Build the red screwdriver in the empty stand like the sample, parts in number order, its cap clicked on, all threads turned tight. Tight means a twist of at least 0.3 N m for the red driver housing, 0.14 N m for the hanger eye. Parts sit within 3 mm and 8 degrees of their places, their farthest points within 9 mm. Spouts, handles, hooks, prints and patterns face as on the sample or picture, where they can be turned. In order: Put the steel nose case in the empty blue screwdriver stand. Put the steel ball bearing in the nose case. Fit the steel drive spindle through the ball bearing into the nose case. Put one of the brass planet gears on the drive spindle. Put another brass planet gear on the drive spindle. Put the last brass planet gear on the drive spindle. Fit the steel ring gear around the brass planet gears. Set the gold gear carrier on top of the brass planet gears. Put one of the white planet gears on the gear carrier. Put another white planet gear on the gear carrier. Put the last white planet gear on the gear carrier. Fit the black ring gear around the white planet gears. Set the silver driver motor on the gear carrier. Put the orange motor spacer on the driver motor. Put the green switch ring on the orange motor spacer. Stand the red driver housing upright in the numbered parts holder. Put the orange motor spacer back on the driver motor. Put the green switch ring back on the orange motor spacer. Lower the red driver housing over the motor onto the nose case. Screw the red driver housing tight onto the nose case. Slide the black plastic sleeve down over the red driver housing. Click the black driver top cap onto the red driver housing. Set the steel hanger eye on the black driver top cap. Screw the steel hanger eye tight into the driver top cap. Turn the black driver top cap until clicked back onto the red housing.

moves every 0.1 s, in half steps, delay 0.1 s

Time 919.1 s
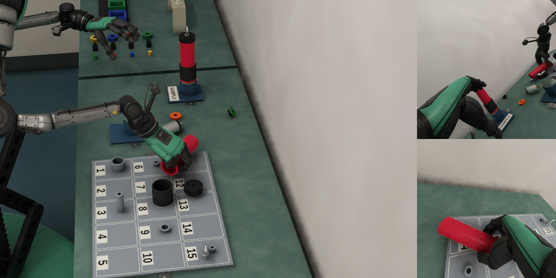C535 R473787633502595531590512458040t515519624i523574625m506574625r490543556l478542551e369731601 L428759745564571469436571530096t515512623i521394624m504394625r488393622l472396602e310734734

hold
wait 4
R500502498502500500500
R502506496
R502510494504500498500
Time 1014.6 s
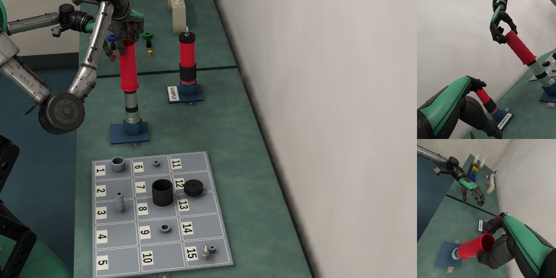C535 R440725685502600500521499598039t515519624i524572625m506574625r490543556l478541551e410726599 L428759745564571469436571530096t515512623i521394624m504394625r488393622l472396602e313734727

R500510500
R500510498
Rt502520496m500488497
hold
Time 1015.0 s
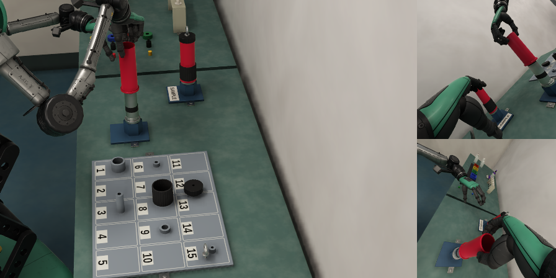C535 R440727685502600500522499598039t515519624i524572625m506574625r490543556l478541551e409727598 L428759745564571469436571530096t515512623i521394624m504394625r488393622l472396602e313734727

hold
R500504500
R500508500
R500510500
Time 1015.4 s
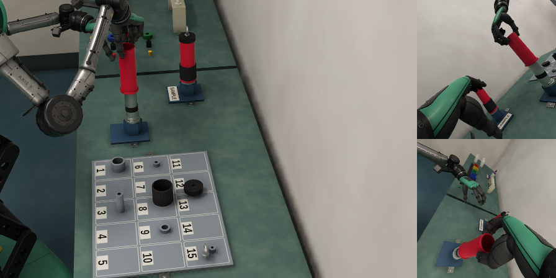C535 R440728685502600500522499598039t516518624i524572625m506573625r490543556l478541551e408727598 L428759745564571469436571530096t515512623i521394624m504394625r488393622l472396602e313734727

R500508500
R500506500
hold
R498500500
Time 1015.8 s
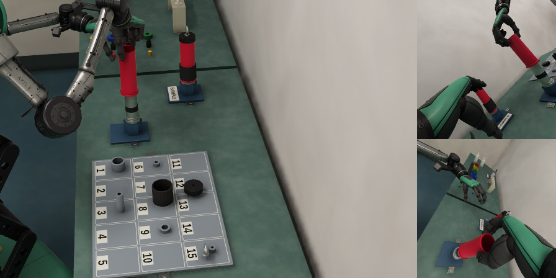C535 R440729685502600500522499598039t516518624i524572625m506573625r490543556l478541551e408727597 L428759745564571469436571530096t515512623i521394624m504394625r488393622l472396602e313734727

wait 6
R500506500
R500514500
R500520500
R502520500500500498500
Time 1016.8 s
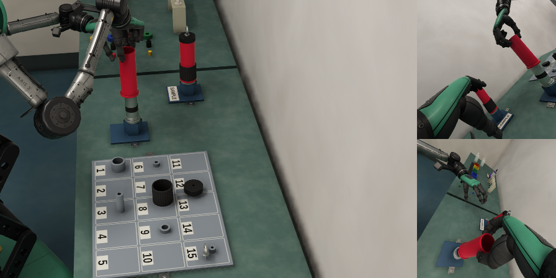C535 R440731685502600500521500598039t516518624i524572625m506573625r490543556l478541551e407728597 L428759745564571469436571530096t515512623i521394624m504394625r488393622l472396602e313734727

R502522500
R500524500
R498524500
R498522500
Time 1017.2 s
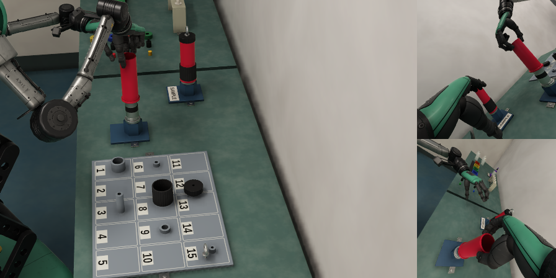C535 R440735685503600500522499598039t516518624i524572625m506573625r490543556l478541551e405729595 L428759745564571469436571530096t515512623i521394624m504394625r488393622l472396602e313734727

R500514500
hold
hold
hold
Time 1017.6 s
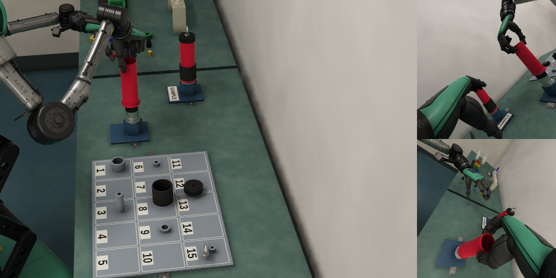C535 R440739685503600500521499598039t516518624i524572625m506573625r490543556l478541551e404730594 L428759745564571469436571530096t515512623i521394624m504394625r488393622l472396602e313734727

hold
Rt500520496i499492499m499489496
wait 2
R500502500
R500506500502500498500
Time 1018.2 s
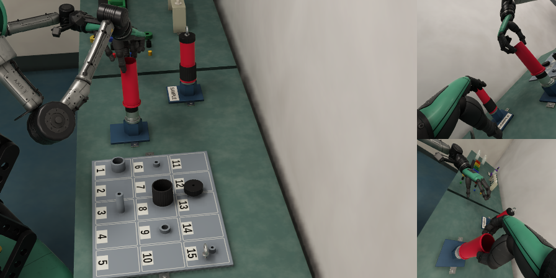C535 R440739685503600500522499598039t515518624i524571625m506573625r490543556l478541551e404730594 L428759745564571469436571530096t515512623i521394624m504394625r488393622l472396602e313734727

R498508498
R498506498
R500506500
R500508500
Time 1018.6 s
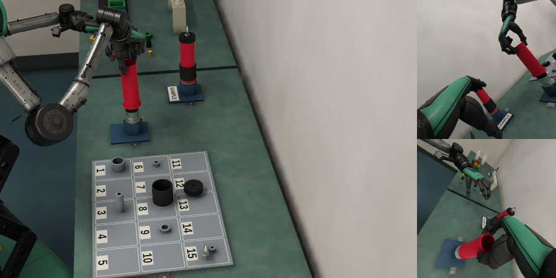C535 R440740685504600501522498598039t515518624i524571625m506573625r490543556l478541551e403730593 L428759745564571469436571530096t515512623i521394624m504394625r488393622l472396602e313734727

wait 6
R498502500
R498500500
R498500500
R498500500
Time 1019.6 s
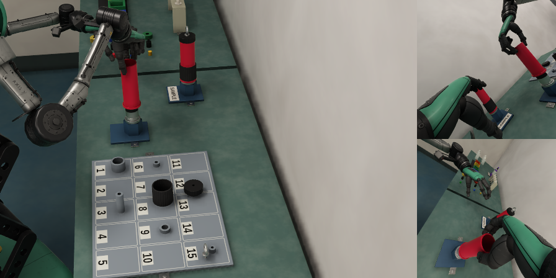C535 R440740685504600501522498598039t515519624i524571625m505574625r490543556l478541551e403730593 L428759745564571469436571530096t515512623i521394624m504394625r488393622l472396602e313734727

hold
R498502500
R500504500
hold
R500504500
hold
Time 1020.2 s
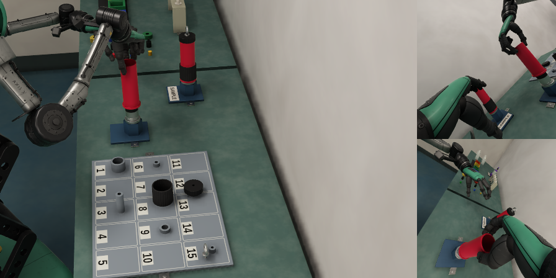C535 R440740685504600501522498598039t514519624i524571625m505574625r490543556l478541551e403730593 L428759745564571469436571530096t515512623i521394624m504394625r488393622l472396602e313734727

hold
hold
hold
hold
hold
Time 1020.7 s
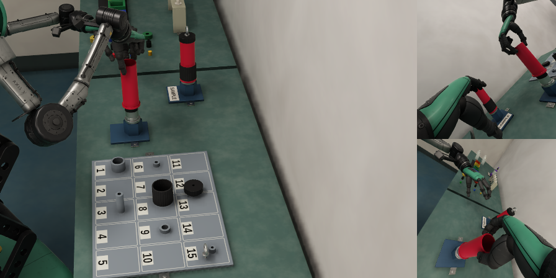C535 R440740685504600501522498598039t514519624i524571625m505574625r490543556l478541551e403730593 L428759745564571469436571530096t515512623i521394624m504394625r488393622l472396602e313734727

R498502500
R496502498
hold
hold
hold
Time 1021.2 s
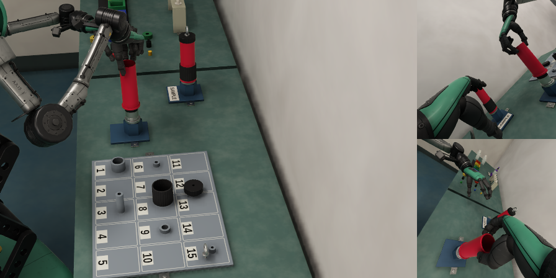C535 R440741685504600501522498598039t515519624i524571625m505574625r490543556l478541551e402730593 L428759745564571469436571530096t515512623i521394624m504394625r488393622l472396602e313734727

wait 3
R500504500
R500508500t502520496
R500510502
R500510502
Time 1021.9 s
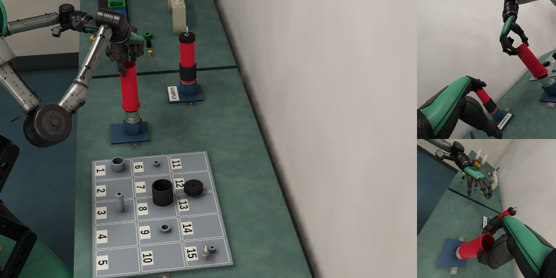C535 R440742685504600501522498598039t515519624i524571625m505574625r490543556l478541551e402731593 L428759745564571469436571530096t515512623i521394624m504394625r488393622l472396602e313734727

R500508500
R500506500
hold
hold
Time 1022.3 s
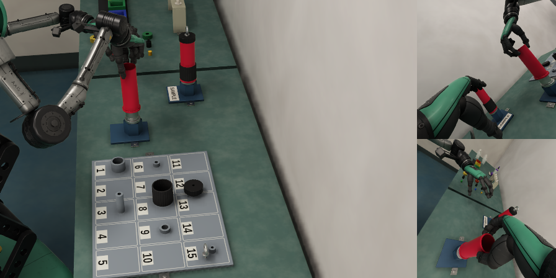C535 R440744685504600501521498598039t515519624i524571625m505573625r490543556l478541551e401731592 L428759745564571469436571530096t515512623i521394624m504394625r488393622l472396602e313734727

hold
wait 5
R500502500
R500504500
R498504500
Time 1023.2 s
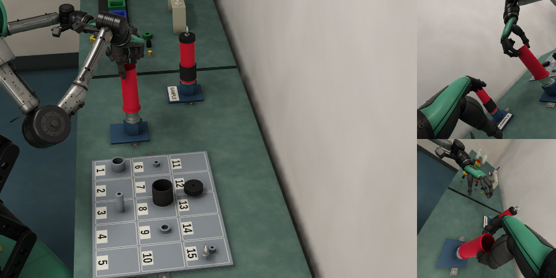C535 R440744685504600501522498598039t515519624i524571625m505573625r490543556l478541551e401731592 L428759745564571469436571530096t515512623i521394624m504394625r488393622l472396602e313734727

R498504500
Rt501520496i498491498m501489497
hold
hold
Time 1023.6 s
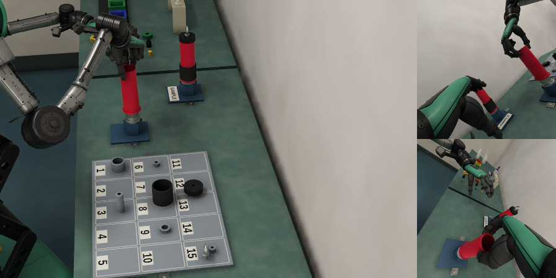C535 R439745685504600501521498598039t515518624i524571625m506574625r490543556l478541551e401731592 L428759745564571469436571530096t515512623i521394624m504394625r488393622l472396602e313734727

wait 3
R502504498
R502510498500500502500
R502512498
R500512500
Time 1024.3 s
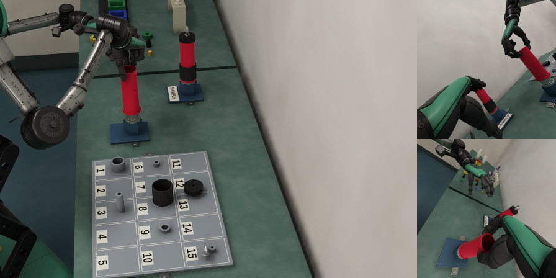C535 R440746685504600501522499598039t515518624i523571625m506574625r490543556l478541551e401731592 L428759745564571469436571530096t515512623i521394624m504394625r488393622l472396602e313734727

R500512500
R500510500
R502506500
hold
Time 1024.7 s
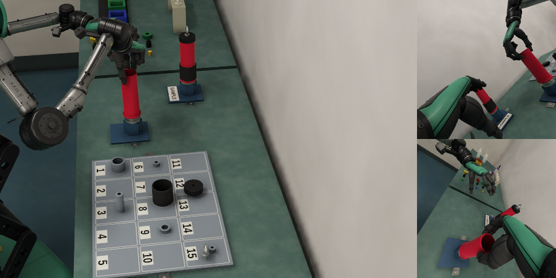C535 R440748685503600501522499598039t515518624i523571625m506574625r490543556l478541551e400732592 L428759745564571469436571530096t515512623i521394624m504394625r488393622l472396602e313734727

hold
hold
R498498498500500502500
hold
R500498500500500500500
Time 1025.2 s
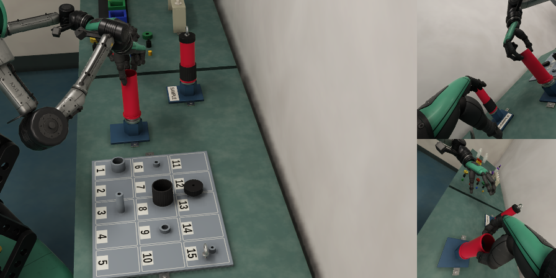C535 R440749685502600501522499598039t515518624i523571625m506574625r490543556l478541551e400732591 L428759745564571469436571530096t515512623i521394624m504394625r488393622l472396602e313734727

hold
hold
hold
R500500500
